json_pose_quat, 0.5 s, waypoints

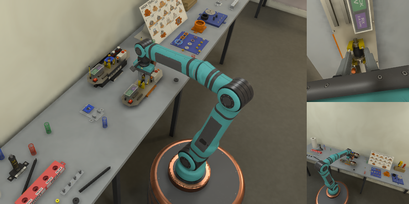R 414 -248 928, 0 0 -100, 94 -34 0, 30. Camera 201 1031 2125, 8 -68 -73, -98 -17 6
{"arm": {"position": [0.414, -0.248, 0.928], "rotation": [0.000, -0.818, -0.576, 0.000], "gripper": 0.030}}

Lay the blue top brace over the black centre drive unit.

{"arm": {"position": [0.470, -0.196, 0.968], "rotation": [0.000, -0.820, -0.572, 0.000], "gripper": 0.049}}
